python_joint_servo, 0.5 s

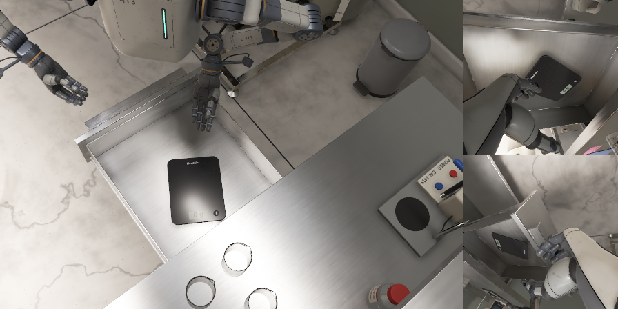R joints 9 94 -95 114 27 33 169, 158 -209 884, 33 94 0, 5 -2 -100, 44, tips 15 17 125, 21 76 125, 4 76 125, -13 77 122, -28 79 110. L joints 140 125 117 132 -67 -68 -81, 169 171 867, 99 -2 -14, 14 1 99, 91, tips 15 6 124, 21 -99 126, 4 -100 125, -12 -100 122, -28 -100 105. Torso joints 639. Camera 783 216 2018, -41 3 -91, -13 99 9
right.servo_j([0.150, 1.642, -1.659, 1.989, 0.473, 0.584, 2.954])
right.gripper.move(0.044)
right.move_thumb(0.015, 0.017, 0.125)
right.move_index(0.021, 0.076, 0.125)
right.move_middle(0.004, 0.076, 0.125)
right.move_ring(-0.013, 0.077, 0.122)
right.move_little(-0.028, 0.079, 0.110)
left.servo_j([2.439, 2.179, 2.042, 2.299, -1.162, -1.190, -1.422])
left.gripper.move(0.091)
left.move_thumb(0.015, 0.006, 0.124)
left.move_index(0.021, -0.099, 0.126)
left.move_middle(0.004, -0.100, 0.125)
left.move_ring(-0.012, -0.100, 0.122)
left.move_little(-0.028, -0.100, 0.105)
torso.move(0.639)

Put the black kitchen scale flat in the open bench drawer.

finish()
